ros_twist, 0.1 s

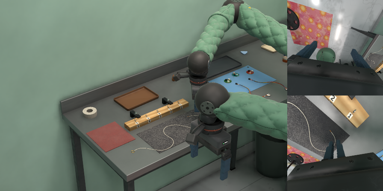R 492 -535 41, 0 0 -100, -61 -79 0, 11. L 864 -64 248, 0 0 -100, 0 -100 0, 110. Camera 1586 680 1105, -48 -70 -52, -82 58 -2

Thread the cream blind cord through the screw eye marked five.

right_twist: {linear: {x: 0.009, y: -0.003, z: -0.078}, angular: {x: 0.00, y: 0.00, z: 0.00}}
right_gripper: {position: 0.011}
left_twist: {linear: {x: 0.000, y: 0.000, z: 0.000}, angular: {x: 0.00, y: 0.00, z: 0.00}}
left_gripper: {position: 0.110}
